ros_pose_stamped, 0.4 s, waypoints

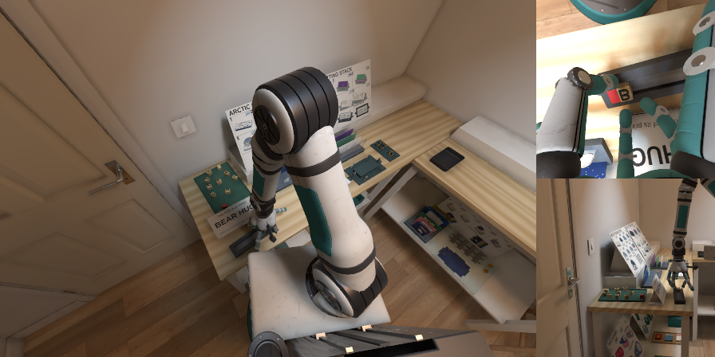R 333 153 867, 0 0 -100, 65 76 0, 41, tips 0 -28 147, 108 -36 133, 17 23 146, -17 23 146, -113 -36 130. Base. Camera 13 179 1703, 56 -8 -82, -13 -99 0
pose: {position: {x: 0.3327, y: 0.1528, z: 0.8672}, orientation: {x: -0.346, y: -0.938, z: 0.001, w: 0.000}}
gripper: {position: 0.0411}
thumb: {thumb_x: 0.0000, thumb_y: -0.0285, thumb_z: 0.1467}
index: {index_x: 0.1084, index_y: -0.0355, index_z: 0.1332}
middle: {middle_x: 0.0165, middle_y: 0.0229, middle_z: 0.1464}
ring: {ring_x: -0.0169, ring_y: 0.0235, ring_z: 0.1463}
little: {little_x: -0.1125, little_y: -0.0363, little_z: 0.1296}
base: {forward: 0.0000, left: 0.0000, turn_left: 0.000}

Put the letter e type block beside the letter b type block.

pose: {position: {x: 0.3736, y: 0.1665, z: 0.9414}, orientation: {x: -0.142, y: -0.990, z: 0.001, w: 0.000}}
gripper: {position: 0.0409}
thumb: {thumb_x: 0.0000, thumb_y: -0.0286, thumb_z: 0.1467}
index: {index_x: 0.1101, index_y: -0.0357, index_z: 0.1323}
middle: {middle_x: 0.0161, middle_y: 0.0227, middle_z: 0.1465}
ring: {ring_x: -0.0172, ring_y: 0.0234, ring_z: 0.1464}
little: {little_x: -0.1128, little_y: -0.0362, little_z: 0.1294}
base: {forward: -0.0001, left: 0.0001, turn_left: 0.000}
